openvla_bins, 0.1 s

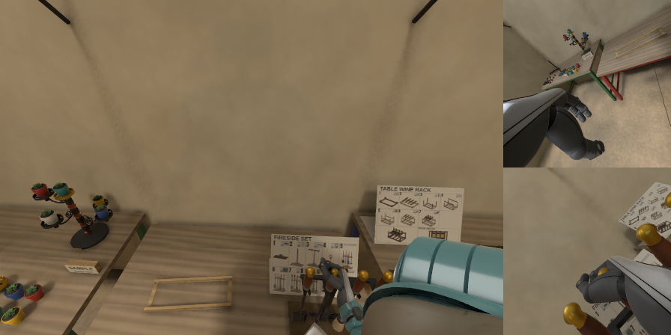R 212 325 688, -79 -33 52, 61 -42 67, 0, tips 35 65 102, 20 39 68, 6 39 64. L -373 770 137, 0 84 54, 65 41 -64, 49, tips 15 -15 124, 21 -79 126, 4 -79 125. Base. Head -41 33. Camera 1705, 0 -84 -54

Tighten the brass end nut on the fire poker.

131 126 131 128 144 139 0 128 128 128 128 128 128 128 128 128 128 128 128 128 128 128 131 128 128 128 128 128 128 128 128 128 128 128 128 128 128
